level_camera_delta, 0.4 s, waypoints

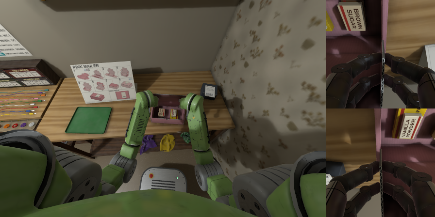R 146 625 439, 4 83 56, -100 2 4, 0, tips 19 -5 145, 18 7 146, -18 8 145, -18 -5 145. L -70 625 455, 4 83 56, -99 -2 11, 0, tips 18 8 144, 18 -4 145, -18 -4 145, -18 8 146. Base. Camera 780, 0 84 54, 100 0 0

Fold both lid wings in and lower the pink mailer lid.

R494494510490520509500t500527482i500461471m500462472r500537472 L507493509489481492500t500476485i500535473m500536473r500460471 B500500500
